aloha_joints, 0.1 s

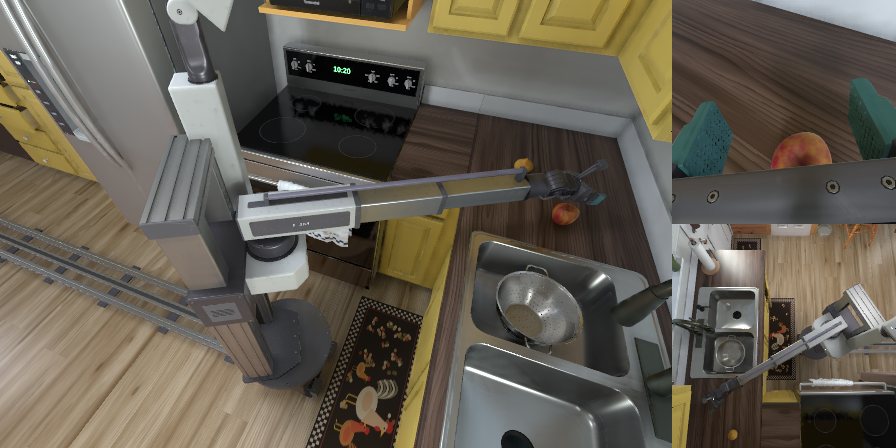R joints -1 227 238 21 -24 158, 1082 37 323, 91 15 -37, 16 -99 0, 94. Torso joints 639. Base. Camera 164 -630 1057, 9 65 -76, 99 -14 -1
[-0.010, 0.227, 0.238, 0.365, -0.412, 2.749, 1.00, 0.639, 0.000, 0.000, 0.000]

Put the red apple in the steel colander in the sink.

[-0.010, 0.227, 0.238, 0.365, -0.412, 2.749, 1.00, 0.628, 0.000, 0.000, 0.000]
